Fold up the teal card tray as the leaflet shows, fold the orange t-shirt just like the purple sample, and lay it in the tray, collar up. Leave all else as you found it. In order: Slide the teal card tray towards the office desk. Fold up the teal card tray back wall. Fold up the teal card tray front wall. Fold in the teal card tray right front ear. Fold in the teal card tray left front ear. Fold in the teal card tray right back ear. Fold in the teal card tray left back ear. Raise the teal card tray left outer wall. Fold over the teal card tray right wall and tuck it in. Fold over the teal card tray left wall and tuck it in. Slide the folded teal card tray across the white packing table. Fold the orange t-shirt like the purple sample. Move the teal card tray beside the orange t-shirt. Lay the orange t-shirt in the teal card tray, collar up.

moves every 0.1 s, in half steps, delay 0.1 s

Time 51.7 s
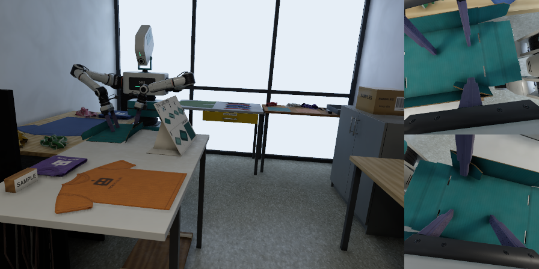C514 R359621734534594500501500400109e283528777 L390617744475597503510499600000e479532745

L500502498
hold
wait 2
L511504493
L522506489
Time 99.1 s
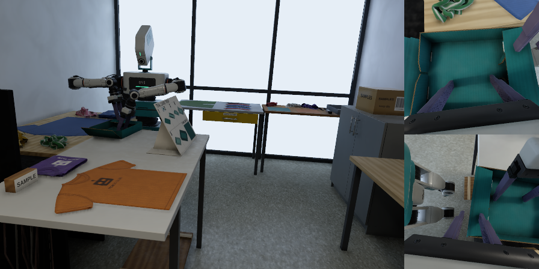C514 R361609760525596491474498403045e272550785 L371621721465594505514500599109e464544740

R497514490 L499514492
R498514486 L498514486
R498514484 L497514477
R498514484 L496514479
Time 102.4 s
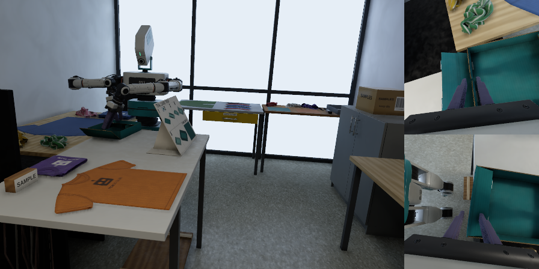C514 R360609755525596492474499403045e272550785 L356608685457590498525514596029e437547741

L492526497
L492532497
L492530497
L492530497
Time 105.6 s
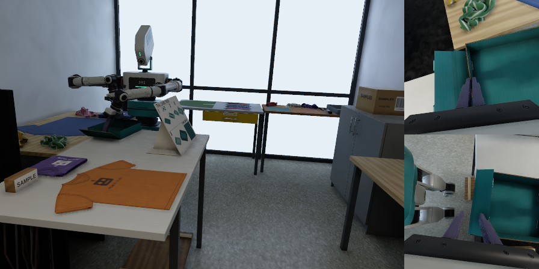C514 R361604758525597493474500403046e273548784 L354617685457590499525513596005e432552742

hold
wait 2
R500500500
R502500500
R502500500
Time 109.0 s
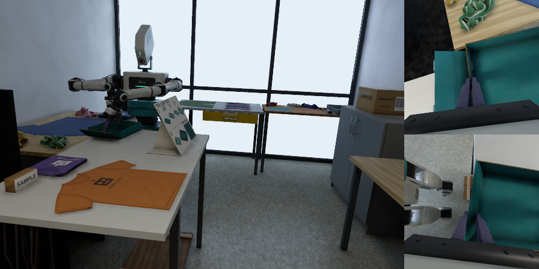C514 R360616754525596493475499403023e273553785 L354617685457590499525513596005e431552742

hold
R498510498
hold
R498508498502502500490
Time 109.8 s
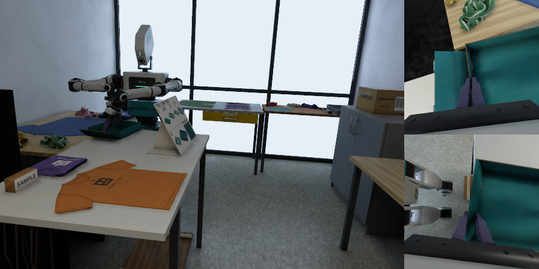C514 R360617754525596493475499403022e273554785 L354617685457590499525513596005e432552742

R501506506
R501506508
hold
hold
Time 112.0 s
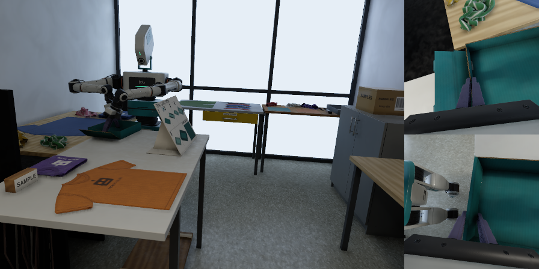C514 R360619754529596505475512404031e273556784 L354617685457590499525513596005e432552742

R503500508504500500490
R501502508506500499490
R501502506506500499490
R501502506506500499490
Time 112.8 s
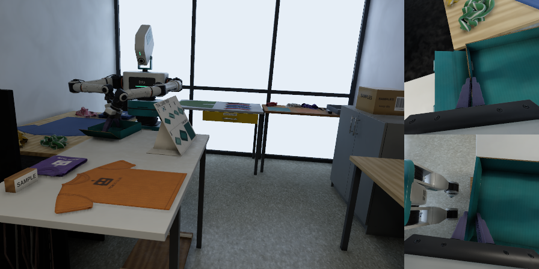C514 R361619755528596504475511404023e273556784 L354617685457590499525513596005e431552742

R502502502506502499490
R502502502506502499490
R500502502506500499490
R500502500506500499490
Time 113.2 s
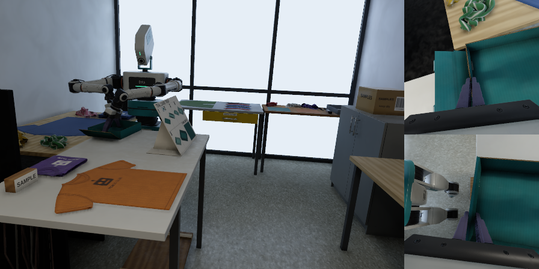C514 R361619756528596504475511404019e273556784 L354617685457590499525513596005e431552742

R500502500504502498491
R500502500504502498492
R498502498504500498493
R500502498504500498493
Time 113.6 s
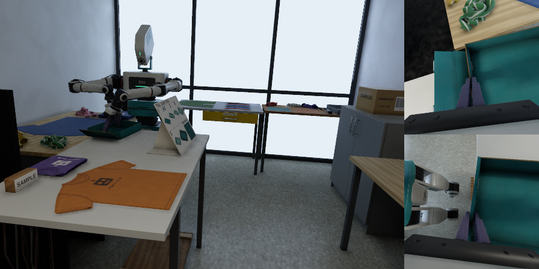C514 R361619756528596504475512404013e273556784 L354617684457590499525513596005e432552742

R500502498504502498494
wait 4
R500504500
R500508500
R500510500
R500514500
R500516500
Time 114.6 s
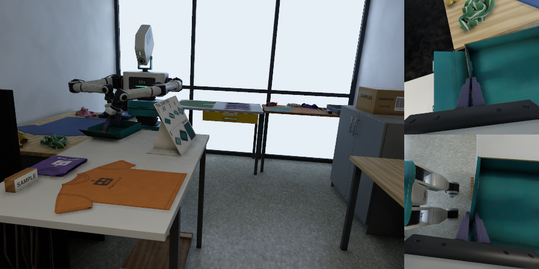C514 R361619756528596504475512404013e273556785 L354617685457590499525513596005e431552742

R500518500
hold
R500518500
hold
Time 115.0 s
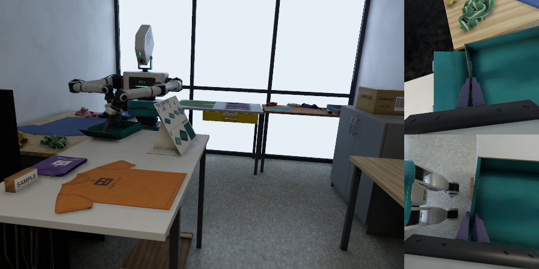C514 R361619756529596504475511404013e273556785 L354617685457590499526513596005e431552742

hold
hold
R500514500 L498500496498500500519
R500510500
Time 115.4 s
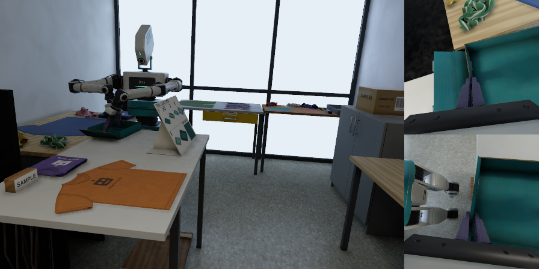C514 R361619756529596504475511404013e273556785 L354617685457590499526513596005e431552742

R500506500
R500504500
hold
hold
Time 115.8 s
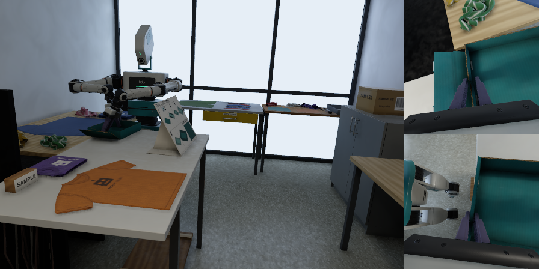C514 R361619756529596504475511404013e273556785 L354617685457590499526514596024e431551742

hold
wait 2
L515474506
L530448516
L535444528502500498500
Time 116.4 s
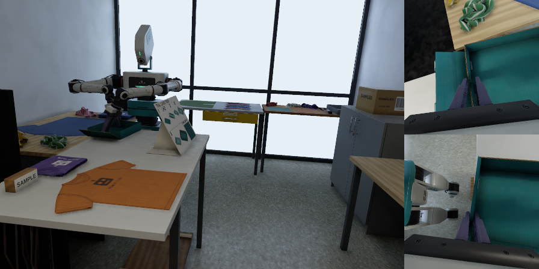C514 R361619756529596504475511404013e273556785 L356613685457590498525514596024e435550741

L530456538504500497500
L519476526
hold
hold
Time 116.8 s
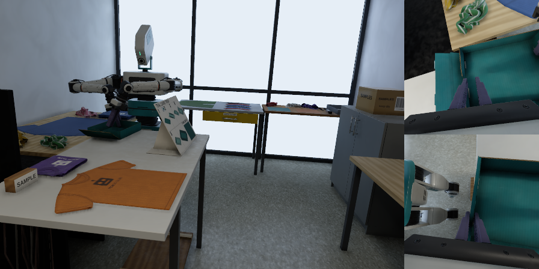C514 R361619756529596504475511404013e273556785 L361605691459591499525512596024e447543739

hold
L512490530502500498493
L527482560504500497500
L534482571505500495500e560472503
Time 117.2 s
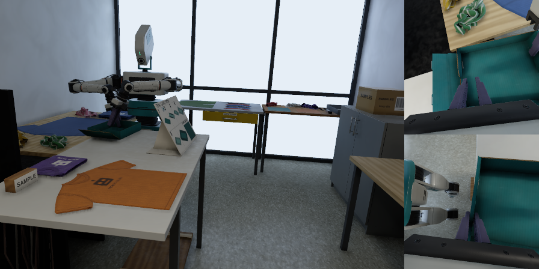C514 R361619756529596504475512404013e273556785 L363604696460591500526511596023e450543739

Re502496496 L533488575505500495493e556468507
R500502502 L533494577507500495500e553476509
L535498577507500495497
L535500575505500495500
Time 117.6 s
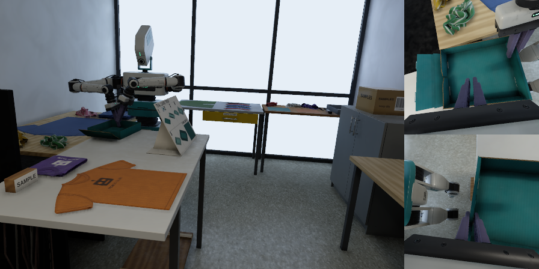C514 R361619756529596504475511404013e273555784 L371601712463593503525507596003e463537740

L535500575505500495497
L535502577505500495500
L535504577505500495500
L533506575505502495500
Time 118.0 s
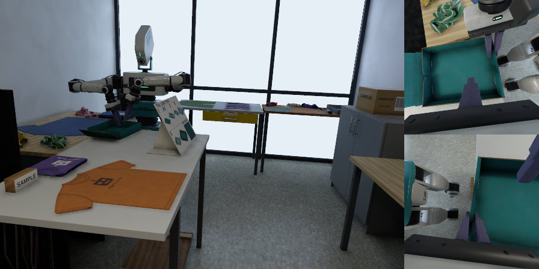C514 R361619756529596504475511404013e273555784 L378602729466594505525504597000e473533743

L533510573505502495500
L532516570504500497500
L527520562504500497500e523496509
L516514536e511492505
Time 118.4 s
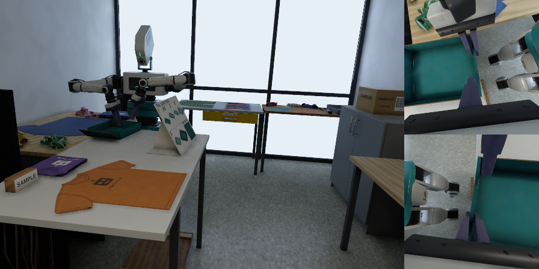C514 R361619756529596504475511404013e273555784 L385604745469595507525501597000e480532745

L505504513e504500500
Le500500500
hold
hold
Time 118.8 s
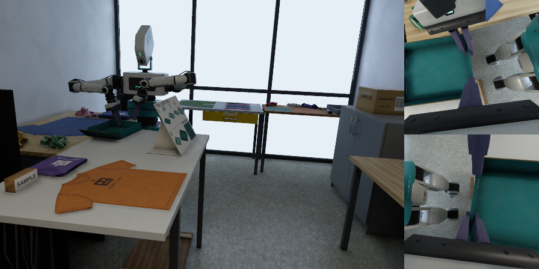C514 R361619756529596504475511404013e273555784 L387605748470595508526500597000e482531746

L500508498
L500516500
L500516500
L500512500
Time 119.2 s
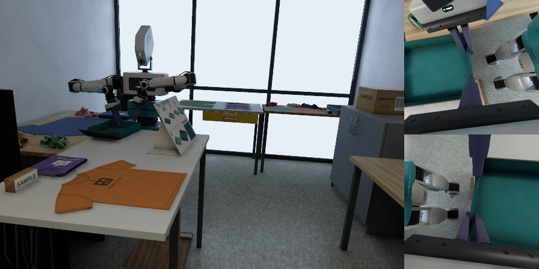C514 R361619756529596504475511404013e273555784 L387607748470595508526500597000e481532746

L500510500
L500514500
L500516500
L500520500
hold
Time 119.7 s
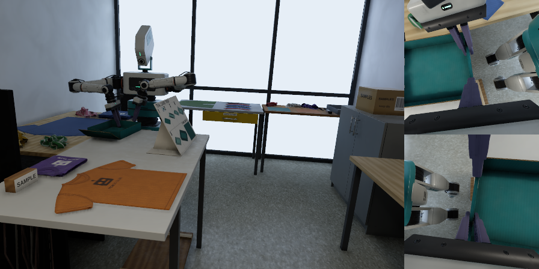C514 R361619756529596504475511404013e273555784 L387608748470595508526501597000e481533746

L500522500
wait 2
R500502502506500501527
R500500502
hold
R500498498 L500522500
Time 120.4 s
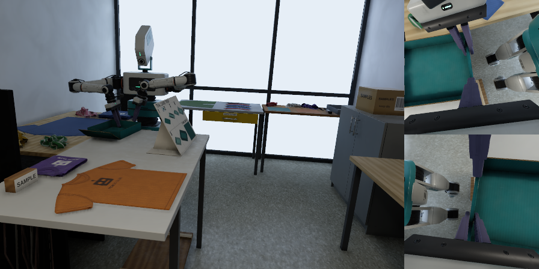C514 R361620756528596505475512404025e273555784 L387608748470595507526501597000e481533746

R500496496
L500520500
L500516500
L500512500
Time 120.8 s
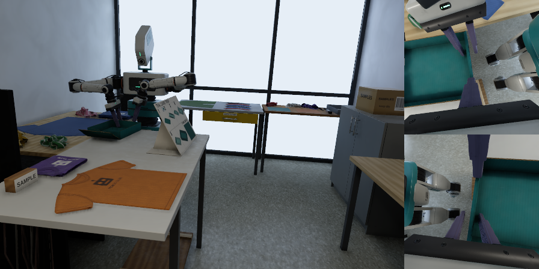C514 R361619756528596506475514404040e274555784 L387608748470595508526501597000e481533746

L500504500
L500496500
L500488500
L500484500
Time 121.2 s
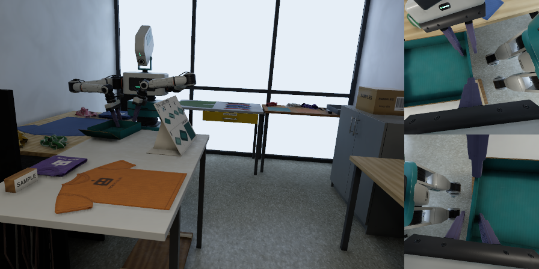C514 R361619756528596506475514404040e274555784 L387608748470595508526500597000e481533746

L500490500
hold
hold
L500500500
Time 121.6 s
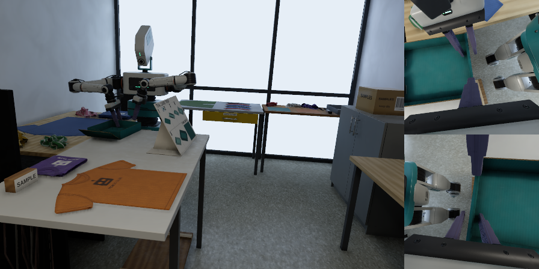C514 R361619756528596506475514404040e274555784 L387605748470595508526500597000e482532746

R498494500498500498506 L498500498500500500540
R486464498 L491500489500500502540
R472434497496500498500 L485498478502500502540
R461430493493502495500 L481498472502500502540
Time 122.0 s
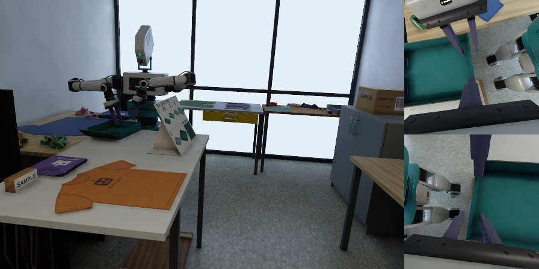C514 R358613756529595505475513404046e272554785 L385605746469595508526500597000e481532746

R451442486491504491500 L479500473500500502540
R443458473489506489500 L479500473500500502540
R438474462488508486500 L481500472500500502540
R433488452488508486500 L481502472500500502540
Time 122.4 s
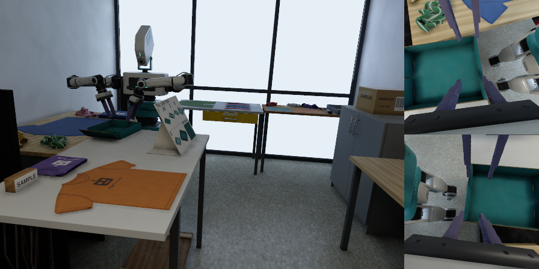C514 R347602751536593496472507404046e265550797 L381605740468594509526500597072e477534744

R430496445488510486500 L481504474500500502529
R435502440486510486500 L481506474
R440504434486510484500 L481506474
R448508429488510484500e496506516 L481506475
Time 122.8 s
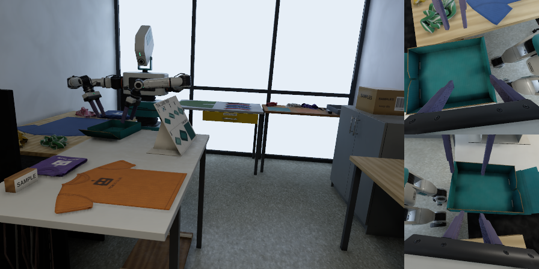C514 R333601739546587484466501406046e260552810 L377606734467594509526500597110e473535742

R455512424490512485500e500504500 L481508475
R462516419490512485500 L483514476
R466518415490510485500 L485518476
R468518416492510483500 L485518478
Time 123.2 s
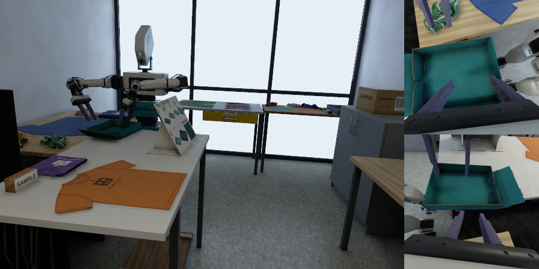C514 R323604721555579474458499409046e260553810 L373608729467594509526500597110e468537741

R466516415492512483500 L485520478
R466516415490512485500 L487522478
R468518416490512485500 L486522480
R474520416490510485500 L486522482
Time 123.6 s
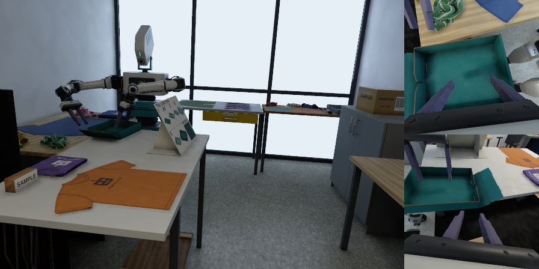C514 R315607702562570465451499413046e263559802 L370613724467594509526500597110e464540740

R482524417492510485500 L488524484
R496532421493510489500 L491528489
R509538425493508491500 L493528495
R521542426495506493500 L496522498
